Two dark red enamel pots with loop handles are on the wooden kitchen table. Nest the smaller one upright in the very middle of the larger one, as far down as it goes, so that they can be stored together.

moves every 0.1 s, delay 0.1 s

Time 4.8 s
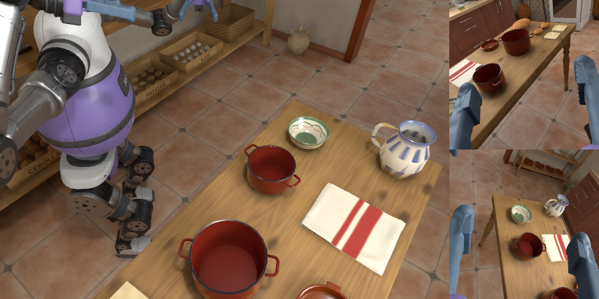C547 R447578429583537542551479417100e390610345 L479623515502521402400495497100e430667600

hold
R504502499500501501500
R511505497501502501500
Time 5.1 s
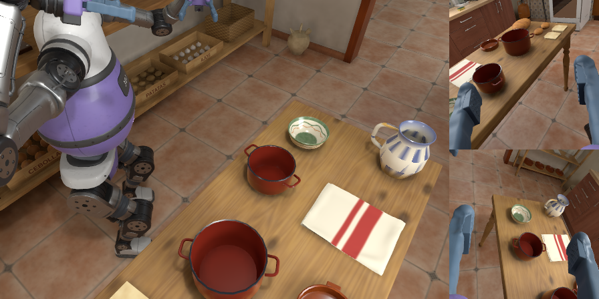C547 R447578429583537542551479417100e390610345 L479623515502521402400495497100e430667600

R522511494502504502500
R532518492503506504500
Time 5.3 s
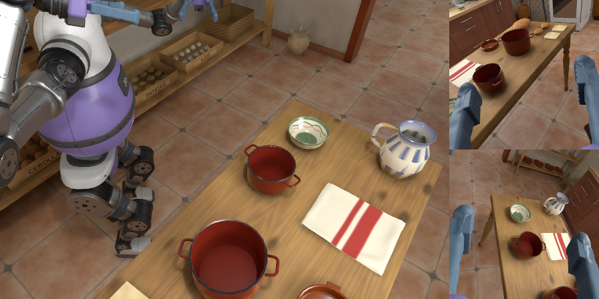C547 R450580428583538540550480416100e391610345 L479623515502521402400495497100e430667600

R537523490505509506500
R539527490505511507494
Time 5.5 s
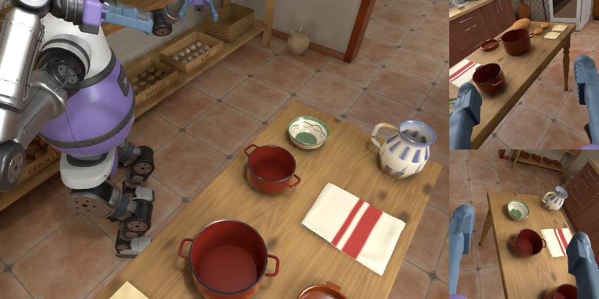C547 R458584426584540537546485412100e393611345 L479623515502521402400495497100e430667600

R539530490505512508500
R538533490506513508487
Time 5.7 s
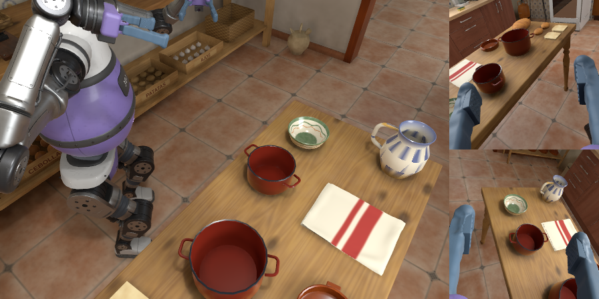C547 R467591423584544531539491408095e395612345 L479623515502521402400495497100e430667600

R536535490507514508500
R534536491507514508493
